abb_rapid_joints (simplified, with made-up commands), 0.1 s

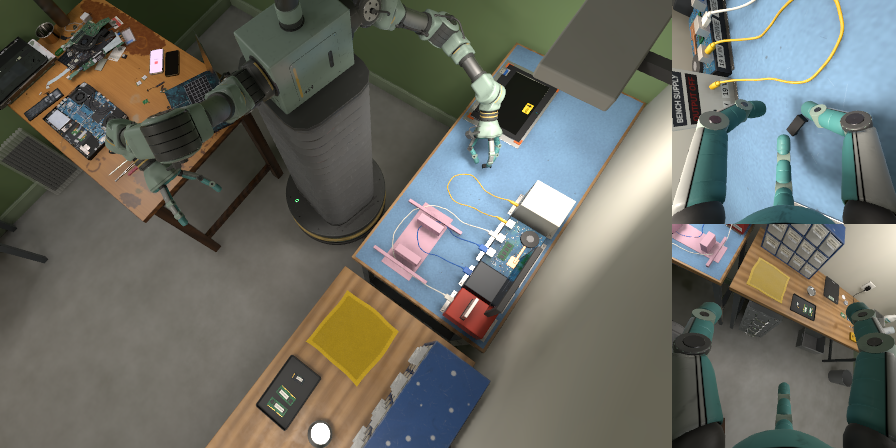R joints 140 29 72 133 27 133 49, 203 -513 453, 78 4 -63, 11 -99 8, 142, tips 0 -82 147, 71 41 147, -71 41 147. L joints 17 51 -27 82 93 -49 34, 539 367 52, 56 -42 -72, -80 -49 -34, 47, tips 0 31 147, 28 -16 147, -27 -16 147. Torso joints 485. Base. Camera 800 -374 1379, -31 12 -94, 63 77 -11
T_ROB_R: MoveAbsJ [139.7,29.2,72.2,133.3,27.0,132.6,49.4], v10, fine, tool0;
T_ROB_R: g_MoveTo 142.1;
T_ROB_R: Set_thumb [0.0,-81.9,146.7];
T_ROB_R: Set_index [70.7,40.8,146.7];
T_ROB_R: Set_middle [-70.7,40.8,146.7];
T_ROB_L: MoveAbsJ [16.6,50.9,-27.2,82.4,93.1,-49.4,33.7], v10, fine, tool0;
T_ROB_L: g_MoveTo 47.0;
T_ROB_L: Set_thumb [0.0,31.1,147.0];
T_ROB_L: Set_index [27.6,-16.0,146.8];
T_ROB_L: Set_middle [-27.1,-16.1,147.0];
Set_torso [485.0];
Set_base [0.0,0.0,0.0];

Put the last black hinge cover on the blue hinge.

T_ROB_L: MoveAbsJ [18.6,47.7,-27.0,75.5,95.8,-49.9,26.5], v300, fine, tool0;
T_ROB_L: g_MoveTo 47.1;
T_ROB_L: Set_thumb [0.0,30.7,147.1];
T_ROB_L: Set_index [27.2,-15.7,146.7];
T_ROB_L: Set_middle [-27.2,-16.3,146.9];
